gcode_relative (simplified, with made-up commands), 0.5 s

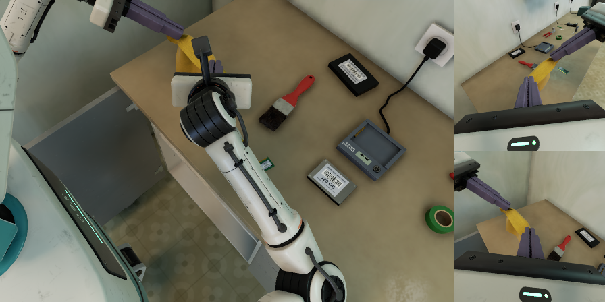R 500 138 1121, 57 62 -54, 73 -68 0, 2. L 501 269 1123, 59 -59 -54, -70 -71 1, 2. Camera 206 -214 1640, 32 33 -89, 75 -66 2

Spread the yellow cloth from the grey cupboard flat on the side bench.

T1 G91 G1 X112.2 Y16.6 Z-14.9 A-0.3 B0.4 C-1.8 S0.0
T2 G91 G1 X110.4 Y16.7 Z-16.4 A-0.5 B-0.6 C4.1 S1.6
